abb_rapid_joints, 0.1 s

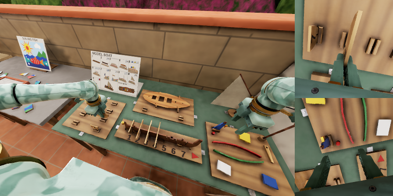R joints 98 59 -99 109 119 -99 -11, 453 -295 169, 0 0 -100, -100 -2 0, 55. L joints 72 77 -89 117 99 -85 -22, 371 375 68, 0 0 -100, 100 0 0, 4. Torso joints 347. Base. Head 17 47. Camera 138 23 571, 65 20 -73, 29 -96 0
T_ROB_R: MoveAbsJ [98.4,58.9,-99.4,108.8,118.6,-98.9,-10.8], vmax, fine, tool0;
T_ROB_R: g_MoveTo 54.8;
T_ROB_L: MoveAbsJ [71.7,76.6,-89.2,116.8,98.6,-85.5,-22.4], vmax, fine, tool0;
T_ROB_L: g_MoveTo 4.3;
Set_torso [347.2];
Set_base [0.0,0.0,0.0];
Set_head [17.1,47.2];

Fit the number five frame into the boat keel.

T_ROB_L: MoveAbsJ [74.8,77.5,-87.4,119.4,104.0,-91.3,-23.8], vmax, fine, tool0;
T_ROB_L: g_MoveTo 0.3;
Set_base [0.2,-0.1,0.0];
